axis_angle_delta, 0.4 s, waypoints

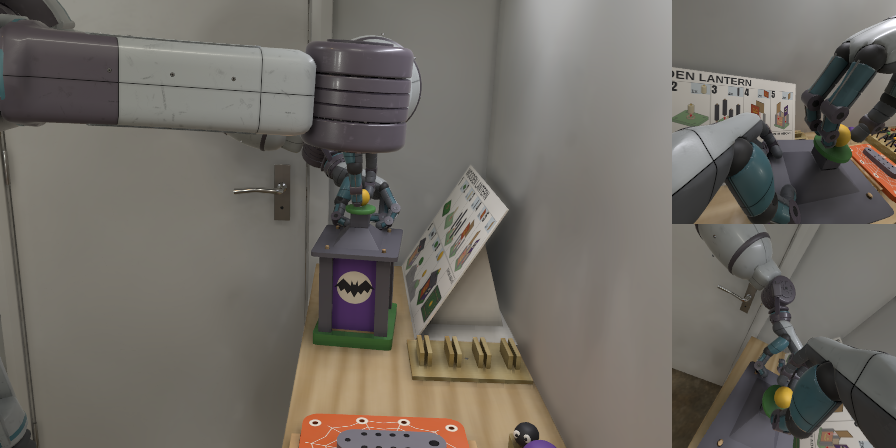R 614 298 1109, 1 -1 -100, 37 93 -1, 40, tips 21 28 153, 34 88 155, 9 88 154. L 640 367 1016, -20 -66 -72, -96 29 0, 30, tips 25 -23 138, 24 -92 139, 9 -54 91. Base. Camera 335 -972 1414, 17 95 -27, 98 -17 2

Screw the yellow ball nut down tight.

right position: 0.2 0.1 0.0; rotation: 0.01 0.03 1.00 32.0; gripper: 4.0; thumb: 0.0 0.0 0.0; index: 0.0 0.0 0.0; middle: 0.0 0.0 0.0
left position: 0.0 0.0 -0.4; rotation: 0.09 0.98 -0.19 0.3; gripper: 3.2; thumb: -0.1 0.1 0.0; index: -0.1 -0.3 0.1; middle: 0.0 0.0 -0.1
base: 0.0 0.0 0.0
